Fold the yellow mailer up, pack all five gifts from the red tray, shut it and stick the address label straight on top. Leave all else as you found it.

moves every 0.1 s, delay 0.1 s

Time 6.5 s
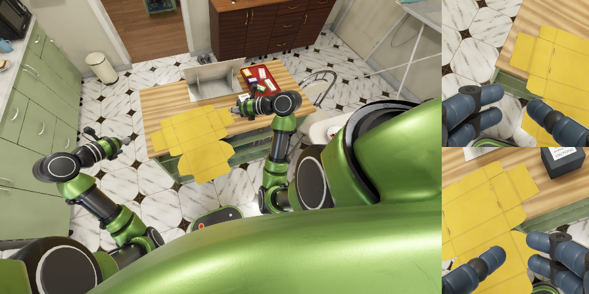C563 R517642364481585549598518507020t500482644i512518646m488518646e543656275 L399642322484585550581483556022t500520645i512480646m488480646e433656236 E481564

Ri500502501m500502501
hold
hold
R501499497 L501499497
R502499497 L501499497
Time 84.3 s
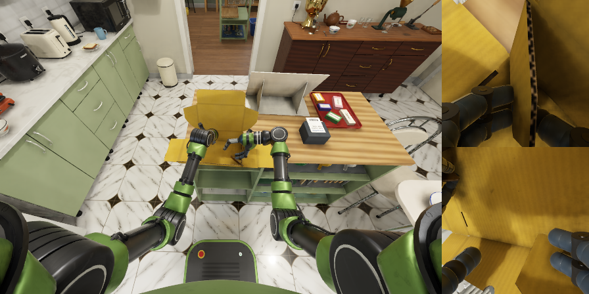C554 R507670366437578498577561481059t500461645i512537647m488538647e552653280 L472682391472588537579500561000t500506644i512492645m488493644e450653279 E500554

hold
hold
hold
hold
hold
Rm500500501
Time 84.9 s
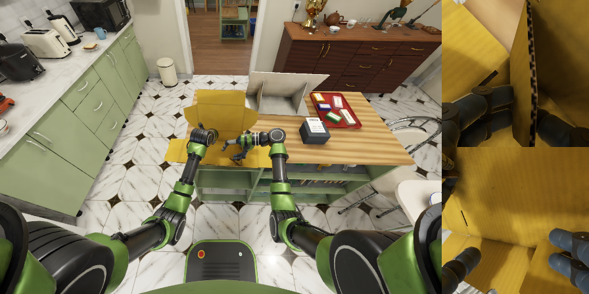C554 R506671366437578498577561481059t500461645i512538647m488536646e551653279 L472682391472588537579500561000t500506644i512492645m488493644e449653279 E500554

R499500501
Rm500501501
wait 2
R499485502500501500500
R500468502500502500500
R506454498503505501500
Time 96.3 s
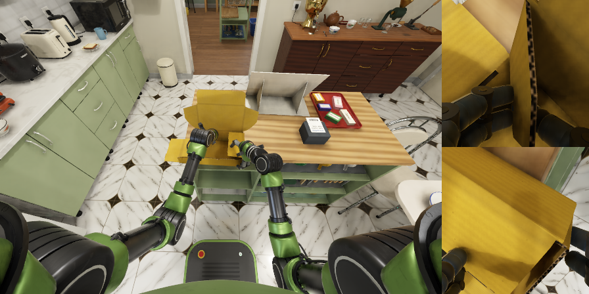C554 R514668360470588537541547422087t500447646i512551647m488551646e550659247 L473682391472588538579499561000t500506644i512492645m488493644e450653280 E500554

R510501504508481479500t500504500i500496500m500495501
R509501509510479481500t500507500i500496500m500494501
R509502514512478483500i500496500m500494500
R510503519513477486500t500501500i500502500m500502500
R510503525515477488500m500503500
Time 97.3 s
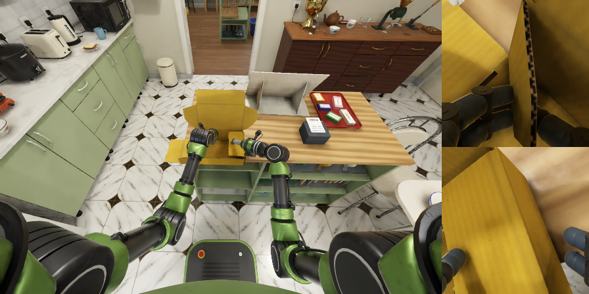C554 R521668373477581554588541475086t500448645i512550647m488551647e550658257 L472682391472588538579499561000t500506644i512492645m488494644e449653279 E500554

hold
Rt500501501
hold
R500501503500500500500t500505500i500496500m500496500
R502501508503498502500t500512500i500488500m500488500
R503501515506497503500m500488500
R504502520508496503500t500507500i500496500m500495500
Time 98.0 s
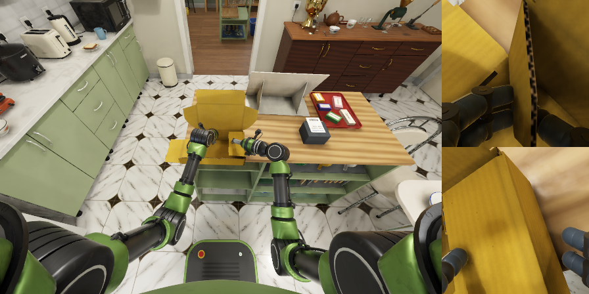C554 R521668374477580555588541478083t500449646i512548647m488549647e550658258 L472682391472588538579499561000t500506644i512492645m488494644e449653279 E500554

R503502522508495503500t500510499i500494499m500494499
R502501521507495502500t500522496i500484498m500484498
R501501520507495502500t500534491i500474495m500474495
R499502519506494500500t500534490i500475494m500475494
R498502518505494499500t500490502i500510501m500507501
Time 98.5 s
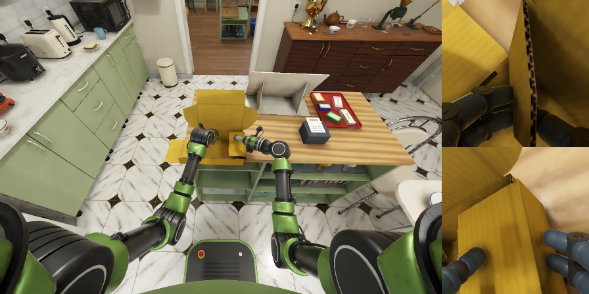C554 R522668382469572562587547489042t500471643i512528645m488531645e551658262 L472682391472588538579499561000t500506644i512492645m488494644e449653279 E500554

R495505517504495495500t500478505i500519503m500511502
R493507516505496490500t500472506i500523504m500514503
R491512514506499479500t500481502i500509501m500507501
R491514511508502470500t500489501i500502500m500501500
R492511508507503474500i500498500m500498500
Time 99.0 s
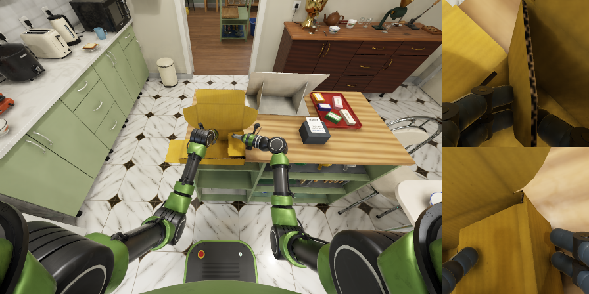C554 R520670388472571565592539497067t500456646i512539647m488540647e550657267 L472682391472588538579499561000t500506644i512492645m488494644e449653279 E500554

Rt500500501
Rt500504500
Rt500506500m500499500
Rt500508500
Rt500501499i500497499m500496499
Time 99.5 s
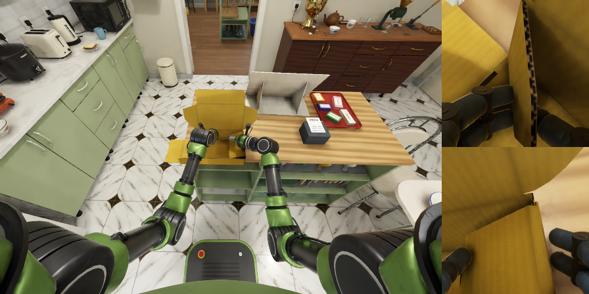C554 R519672390489571570598518497068t500452646i512538647m488538647e549657267 L473682391472588538579499561000t500506644i512492645m488494644e449653279 E500554

Rt500502499i500495499m500495499
Rt500503499i500494499m500493499
Rt500505500i500495500 Lt500474484i500520491m500520491
Rt500507500i500495500m500493499 Lt500479488i500515494m500516494
Rt500508500i500494500m500492499 Lt500482491i500513495m500513496
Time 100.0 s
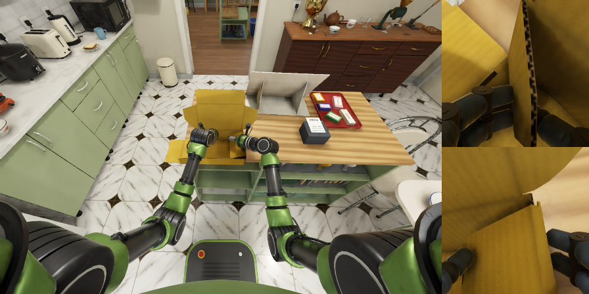C554 R519672390490571570598517497064t500454645i512534646m488537647e548657267 L472682391472588538579499561000t500506644i512492645m488494644e449653279 E500554

Rt500508500i500493500m500491499 Lt500484492i500511496m500511497
Rt500508499i500492499m500489499 Lt500485494i500509497m500510498
Rt500509499i500491499m500488499 Lt500486494m500509498
Rt500510499i500490498m500487498 Lt500487495i500508498m500508499
Rt500510499i500489498m500486498 Lt500488495i500507498
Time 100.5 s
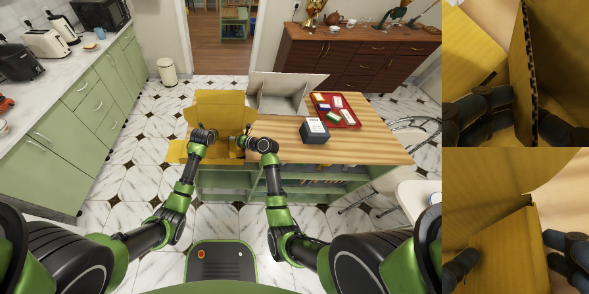C554 R519672390490571570598517497054t500461645i512531646m488534647e548657267 L472682391472588538579499561000t500507645i512492645m488494644e449653279 E500554

Rt500505500i500492499m500489499
Rt500501500m500489498 Lm500507499
R498504501500500497500t500508499i500487497m500484496 Lt500489495i500507498
R498509502501500493500t500509498m500483496
R499512502501500491500t500513498i500484496m500481496
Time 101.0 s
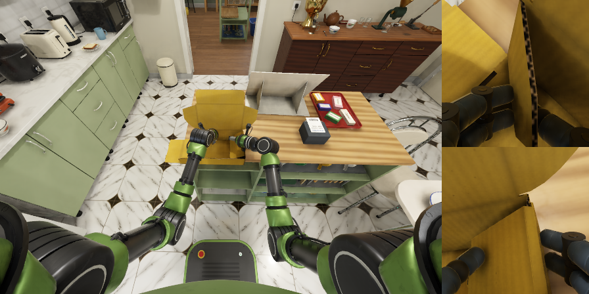C554 R519673390491571570599517496048t500465645i512528646m488531647e548657267 L472682391472588538579499561000t500508645i512491645m488494644e449653279 E500554

R500512502501500490500t500512498i500484496m500482496
R500511501500500492500m500483496
R500511501499499494500t500510498i500486497
R501511501i500487497
R501511501t500511497i500487496m500487497
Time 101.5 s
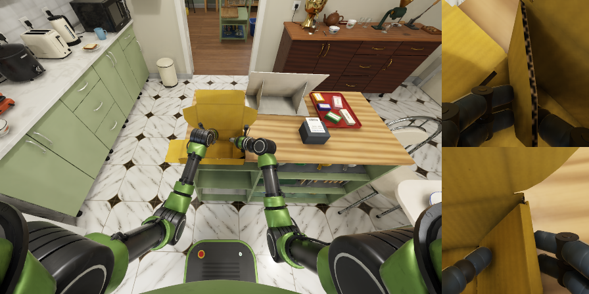C554 R521674390499570572600505496035t500471644i512522645m488523645e548657267 L472682391472588538579499561000t500508645i512491645m488494644e449653280 E500554

R502511501t500511497i500487496
R503511501499500501500t500517495i500483495m500483496
R504511500499500504500t500517495i500483495
R505511500499500506500t500518495i500483495m500484496
R505511500498500508500t500520494
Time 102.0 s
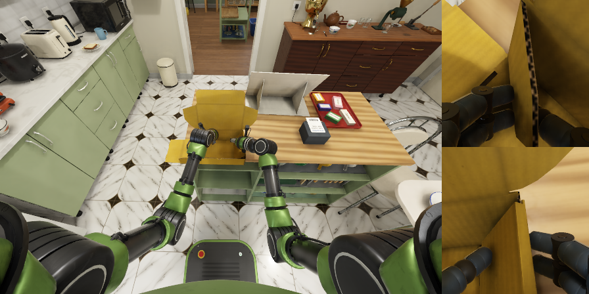C554 R523675391499569572600505497030t500472644i512518644m488519645e548657267 L473682391472588538579499561000t500508645i512492645m488494644e449653280 E500554

R506510500498500509500
R506510500498500509500t500522493m500485496
R507509500499500509500t500524492i500486496
R507509500499501509500
R506508500499501508500t500526491
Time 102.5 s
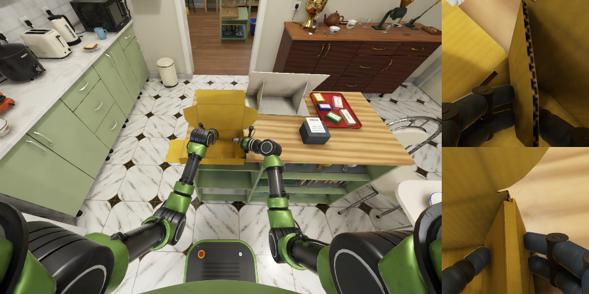C554 R524676390490569572599517497027t500471644i512513643m488516644e550657266 L473682391472588538579499561000t500508645i512492645m488494644e450653279 E500554

R505508501499501506500t500527490m500486495
Rt500529489i500489496
hold
Rt500530488i500489496m500485495
hold
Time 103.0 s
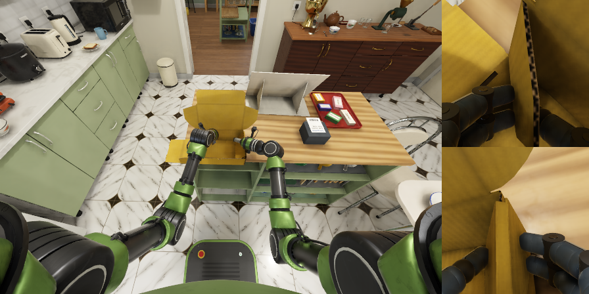C554 R525676390486568572597523497026t500470645i512511643m488515644e550657265 L473682391472588538579499561000t500508645i512492645m488495644e450653279 E500554

R504507500t500532487i500488495m500484494
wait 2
L500514499
L500511499
L500509499
L500506499
L500504499
L500503500
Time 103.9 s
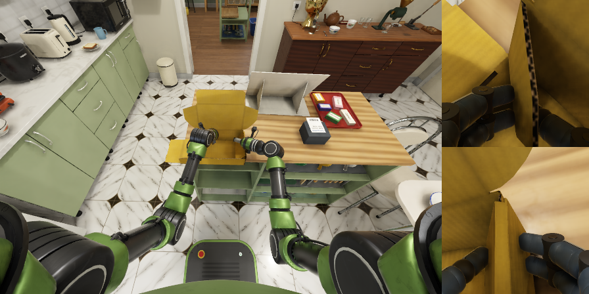C554 R525676390485568572597524497025t500470645i512510643m488514644e551657265 L473682391472589537579499561000t500508646i512492645m488495644e450653279 E500554

hold
hold
hold
R504507500 L501500500500500500500
hold
hold
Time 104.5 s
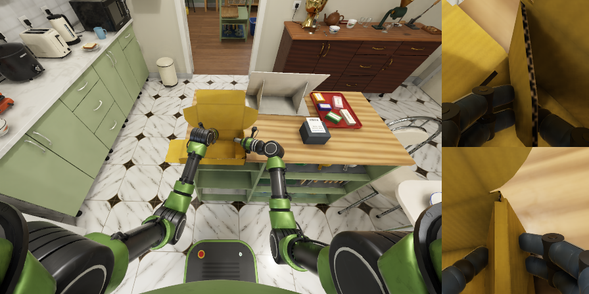C554 R525676390485568572597524497025t500470644i512510643m488514644e550657264 L473681390472589537579500561000t500508646i512492646m488495645e450652279 E500554

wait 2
Rt500532486i500489496m500485495
L500500500
hold
Lt500492497i500504499m500505499
Lt500498499i500501499m500501499
Lt500501500i500499500m500499500
Lt500502500i500497500m500497500
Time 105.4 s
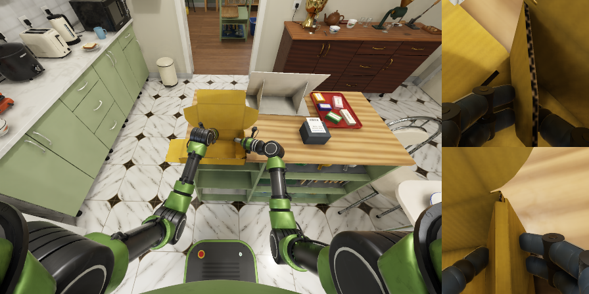C554 R525676390486568572597524497025t500471644i512511643m488514644e550657264 L473681390472589537579500561000t500510646i512492646m488494646e450652279 E500554

Lt500503499i500496500m500496500
Lt500505499i500495500m500495500
Lt500505499i500497500m500493501
Lt500503500i500498501m500492502
Li500499501m500492502
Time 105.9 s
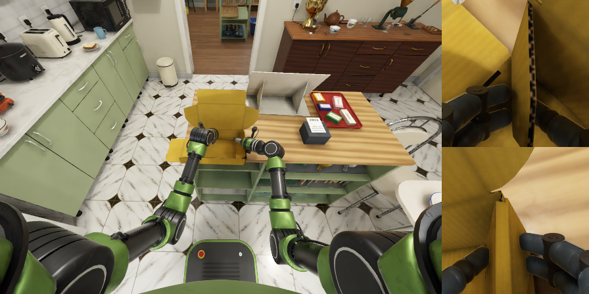C554 R525676390486568572597524497025t500471644i512511643m488514644e550657264 L473681390472589537579500561009t500515645i512487646m488490645e450652279 E500554

L500502499m500492502
hold
L500501499m500495502
L500500499m500495502
L500499499
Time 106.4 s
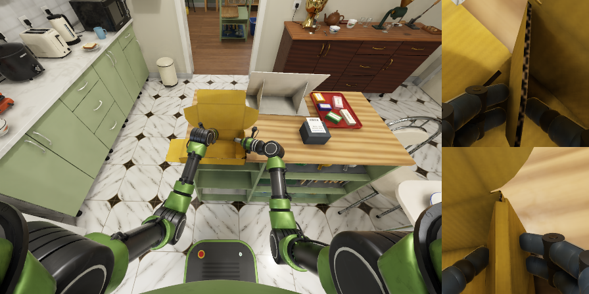C554 R525676390486568572597523497025t500471644i512511643m488514644e550657264 L473681390472589537579499561012t500516646i512486647m488485646e450652279 E500554

L500498500
L500498500m500496502
Lm500497502
Lm500498501
Lm500499501
hold
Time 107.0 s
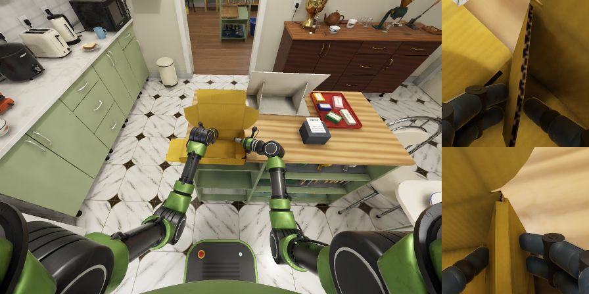C554 R525676390486568572597524497025t500471644i512511643m488514644e550657264 L473681390472589536579500561014t500516646i512486647m488483648e450652279 E500554

Lm500501500
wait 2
Lt500495500i500506500m500507499
hold
Lt500495500m500507499
Lt500495500m500506500
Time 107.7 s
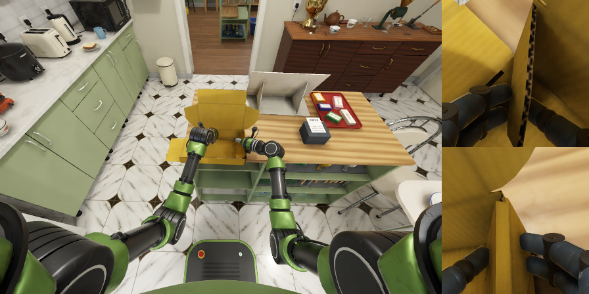C554 R525676390486568572597524497025t500471644i512511643m488514644e550657264 L473681390472589536579500561005t500512646i512490647m488488647e450652279 E500554

Lt500495500i500500499m500506500
Lt500495500m500506500
Lt500493496i500507497m500506497
Rt500532485i500490496m500486495 Lt500482489i500516493m500516491
Lt500472480i500524487m500524485
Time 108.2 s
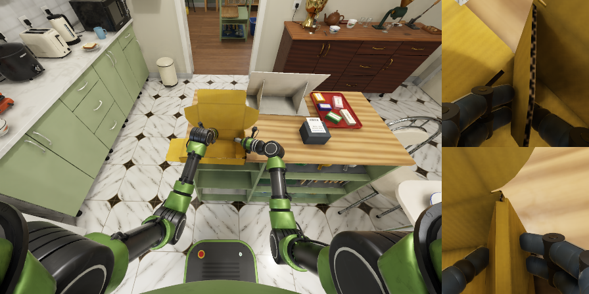C554 R525676390486568572597523497025t500471644i512511643m488514644e550657264 L473681390472589536579500561000t500508646i512492646m488491648e450652279 E500554

Lt500474483i500522489m500523487
Lt500480488i500517492m500518491
Lt500479487m500519490
Lt500480489i500516493m500518491
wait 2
R492501500t500523492i500492498m500489497
R484496500t500507498i500497499m500497499
R483495500t500499500i500501500m500500501
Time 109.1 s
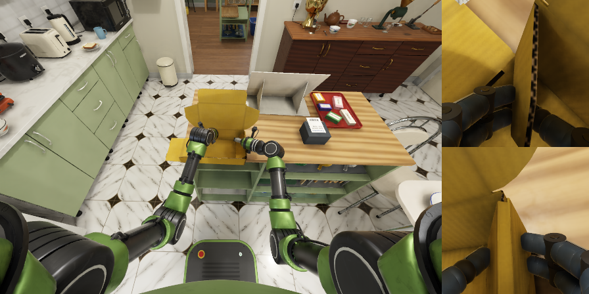C554 R525676390486568572597523496025t500472644i512512643m488516644e550657264 L473681390472589536579500561000t500507644i512493646m488492646e450652279 E500554

Rt500496500i500500499m500500499 Lt500477486i500520490m500519490
Rt500495500i500500499m500499499 L501500499t500474484i500524488m500520489
L502502498t500472481i500526486m500522487
Rt500498500 L502504498
Ri500495498m500494498 L502507498
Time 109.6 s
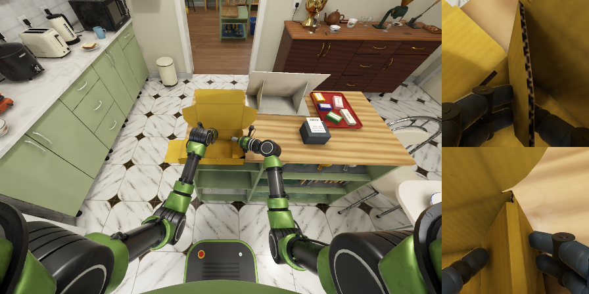C554 R521675389486569571597523496037t500468644i512520644m488524646e549657264 L472681390472589536579500561000t500507644i512492646m488494646e449652278 E500554

Ri500494498m500492498 L502509498
Ri500493497m500491497 L502512498
Ri500492497m500490497 L502515497
Rm500489497 L501517497
Ri500491497m500488497 L501518497498500499500
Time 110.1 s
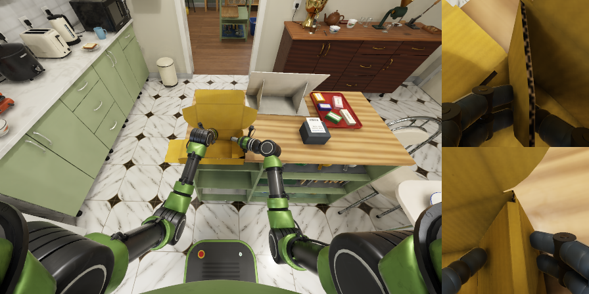C554 R521675390486569571597524496039t500467644i512520644m488525646e549657265 L472682390472588537579499561000t500507644i512492646m488493645e449653279 E500554

Rt500500501i500490497
Rm500487496
Ri500490496m500486495
Rt500501500i500489496m500486495
Rm500485495
